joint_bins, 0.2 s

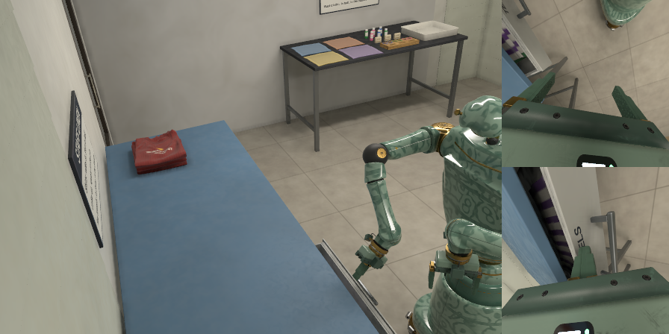R joints 108 0 -141 92 -154 60 20, 579 -39 759, 64 0 -77, -77 0 -64, 0. L joints 112 61 -98 121 -120 108 -100, 439 267 940, -1 0 -100, -81 58 1, 108. Torso joints 250. Base. Camera 1231 1000 1986, -23 -83 -51, -94 32 -9

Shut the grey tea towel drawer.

124 127 128 115 127 124 125 0 128 128 128 128 128 128 128 249 128 128 128 128
